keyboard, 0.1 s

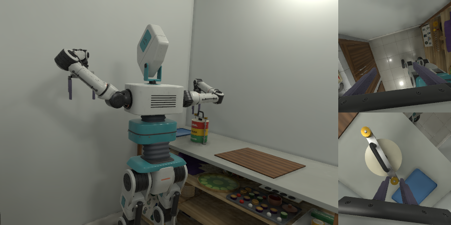R 243 300 2044, 0 100 0, -96 0 28, 36. L -526 164 1502, 0 100 0, 83 0 56, 128. Base. Camera 527, 1 15 99, 100 -6 0

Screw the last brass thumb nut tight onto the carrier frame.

R> x35
